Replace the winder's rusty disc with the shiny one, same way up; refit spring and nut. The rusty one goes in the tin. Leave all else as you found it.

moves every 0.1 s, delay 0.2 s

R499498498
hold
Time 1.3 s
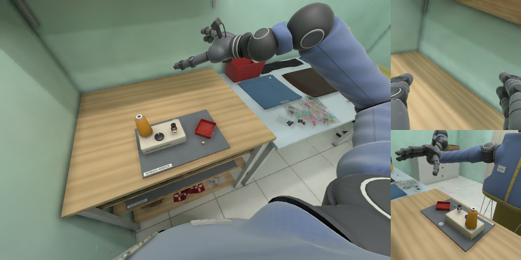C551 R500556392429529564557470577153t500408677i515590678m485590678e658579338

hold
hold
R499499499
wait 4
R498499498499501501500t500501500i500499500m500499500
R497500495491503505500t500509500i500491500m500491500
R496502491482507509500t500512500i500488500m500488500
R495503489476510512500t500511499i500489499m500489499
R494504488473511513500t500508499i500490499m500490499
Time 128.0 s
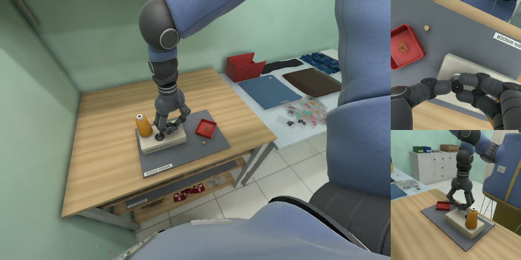C551 R481612343500600500409500459007t500483658i515514660m485511660e576477364

R500499496500549501500
R500499496500549501500e505506503
R500499496500549500500e502506503
R499499496500550500500e500506503
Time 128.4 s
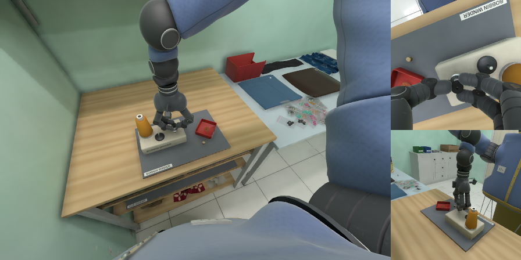C551 R481612342499600500402500521007t500483658i515513659m485512660e578480365

R499499496500541500500e502506503
R499499497500523500500
hold
R500499498500501500500t500503499
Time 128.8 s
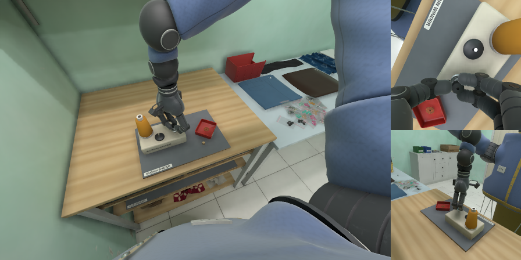C551 R481612342500600500429500571007t500483658i515512659m485513661e577481366

hold
hold
R500499499500501500500t500501500m500496499
R500498499500502500500t500500499m500499500
R500493498t500499500i500501500m500501500
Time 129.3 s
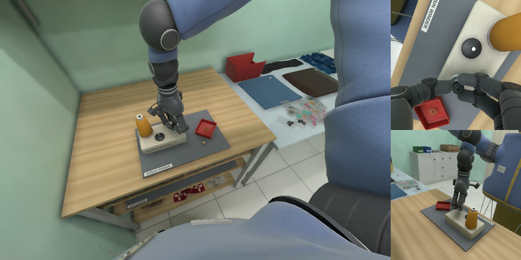C551 R481612342500600500430500571007t500484658i515512659m485513661e577481366

R500487498t500497500i500503500m500502500
R500479499t500496500i500504500m500503499
R499473499501499500500t500493500i500507499m500507498
R499470498503495501500t500486500i500515500m500515498e512482487
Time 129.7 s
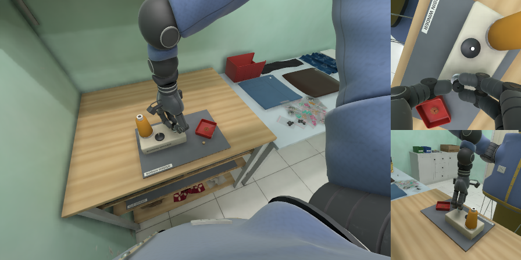C551 R481609342500600500431500572011t500482658i515514659m485516662e579479364

R499469498505490503500t500483505i500522507m500521505e516481484
R500468498508485505500t500484509i500520510m500517508e522480482
R501468498511482506500i500512508m500511508
R500469497513481506500i500505504m500505504
